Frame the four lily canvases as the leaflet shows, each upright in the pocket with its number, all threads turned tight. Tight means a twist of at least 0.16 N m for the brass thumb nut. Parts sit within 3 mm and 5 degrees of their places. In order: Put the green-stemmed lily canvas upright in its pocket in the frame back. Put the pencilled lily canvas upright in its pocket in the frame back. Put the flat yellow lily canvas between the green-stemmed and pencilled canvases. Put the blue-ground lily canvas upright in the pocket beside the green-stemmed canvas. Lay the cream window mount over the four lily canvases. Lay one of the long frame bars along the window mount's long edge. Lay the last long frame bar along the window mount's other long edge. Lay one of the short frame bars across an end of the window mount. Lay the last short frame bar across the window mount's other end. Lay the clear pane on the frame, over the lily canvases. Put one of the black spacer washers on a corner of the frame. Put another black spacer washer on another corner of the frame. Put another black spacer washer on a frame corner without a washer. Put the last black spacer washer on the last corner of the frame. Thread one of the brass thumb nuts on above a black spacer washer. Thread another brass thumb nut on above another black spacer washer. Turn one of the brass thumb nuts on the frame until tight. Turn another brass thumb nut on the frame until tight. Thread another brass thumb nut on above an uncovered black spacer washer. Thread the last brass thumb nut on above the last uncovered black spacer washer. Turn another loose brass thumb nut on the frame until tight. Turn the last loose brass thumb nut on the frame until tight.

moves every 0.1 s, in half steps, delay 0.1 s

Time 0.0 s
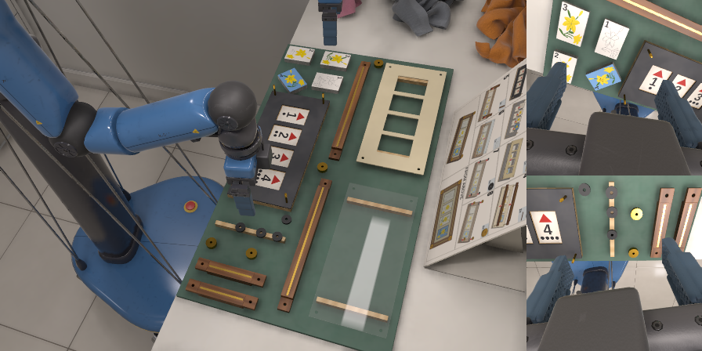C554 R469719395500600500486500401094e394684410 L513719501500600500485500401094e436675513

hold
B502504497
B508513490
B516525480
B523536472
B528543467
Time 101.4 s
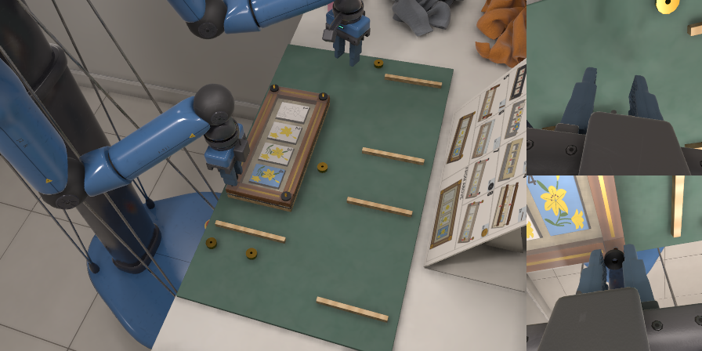C554 R455749424500600500468500405021e381709398 L528752511499600500583501445036e453701504

L577536525501436497500
L549546515499458498500
L521542505499482498500
L504530500501496497500
L497514499
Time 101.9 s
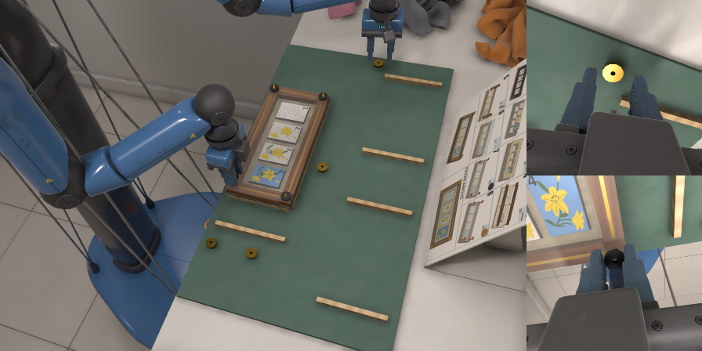C554 R455749424500600500468500405021e381709398 L543761516499600500599501484036e465694506

hold
L500500500500500500500
hold
hold
R493510503
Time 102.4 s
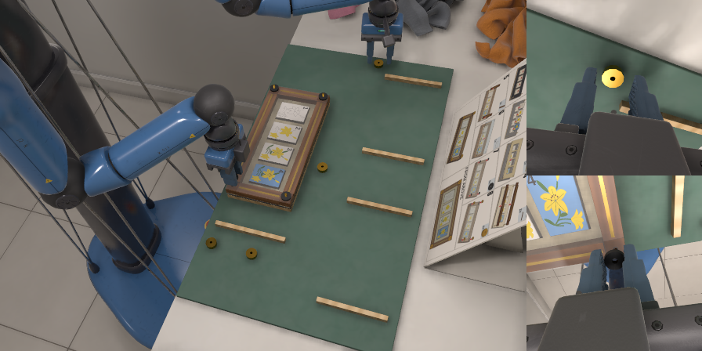C554 R455749424500600500468500405021e381709398 L543762516500600500599500485036e465694506

R485518506
R489516504
R496512501
R500510500
R500510500
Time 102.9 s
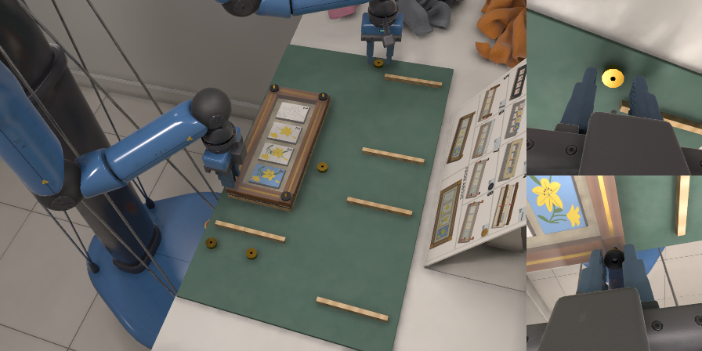C554 R453753424500600500468500405021e379709398 L543762516500600500599500485036e465694506

R500512500
R500514500
R500512500
R500508500
hold
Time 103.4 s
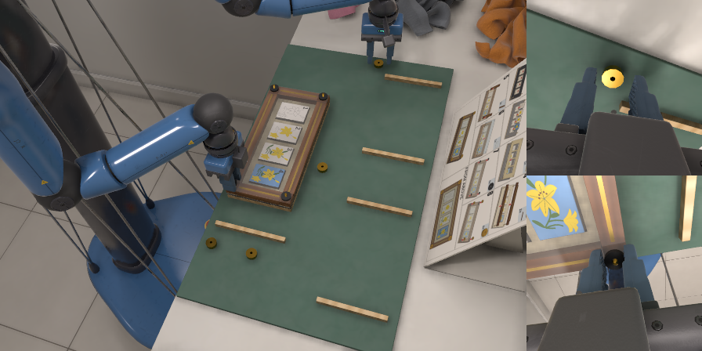C554 R453756424500600500468500405021e379709398 L543762516500600500599500485036e465694506

hold
hold
R500500500500500500510
hold
hold
hold
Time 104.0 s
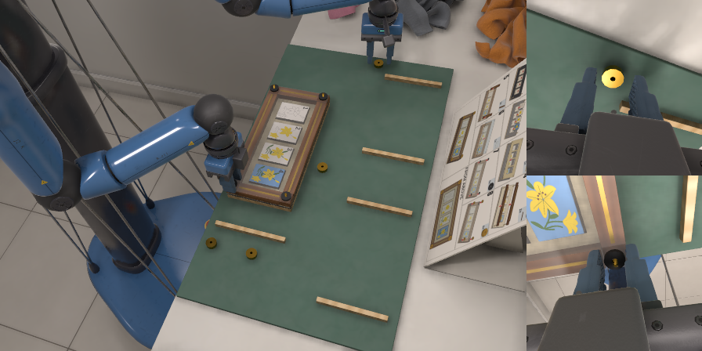C554 R453756424500600500468500405031e379709398 L543762516500600500599500485036e465694506

hold
hold
R499488496500496500505 L499506498
R501470491500488500500 L498514501
R506468478500464500500 L498518501
R511482457500432500500 L500516500
